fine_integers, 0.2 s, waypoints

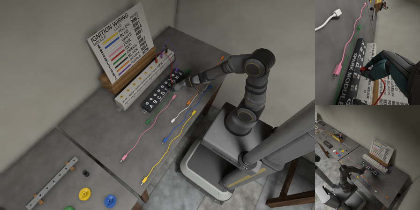R 468 21 953, 55 -20 -81, 46 88 10, 0, tips 13 32 104, 13 51 105, 5 38 53. Base. Camera 149 630 1873, 31 -43 -85, -81 -59 1
46834,2095,95286,6371,24397,-706,0,1270,3210,10386,1294,5148,10484,538,3777,5261,0,0,0

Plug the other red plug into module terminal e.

47457,1795,96024,4631,23136,-1109,52,1497,5338,9369,1746,2965,9494,536,3780,5252,1,4,1
